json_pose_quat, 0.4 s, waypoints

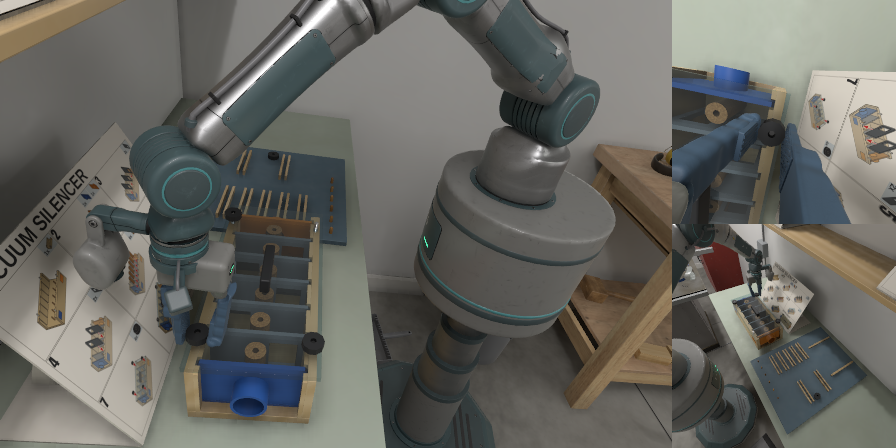R 537 439 127, 1 0 -100, 100 6 1, 30. Base. Camera 353 820 621, 2 -81 -58, -98 -12 14
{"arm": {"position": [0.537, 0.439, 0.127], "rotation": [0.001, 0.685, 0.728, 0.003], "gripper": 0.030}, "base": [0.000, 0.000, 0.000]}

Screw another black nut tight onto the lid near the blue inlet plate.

{"arm": {"position": [0.535, 0.437, 0.128], "rotation": [0.001, 0.751, 0.660, 0.001], "gripper": 0.022}}
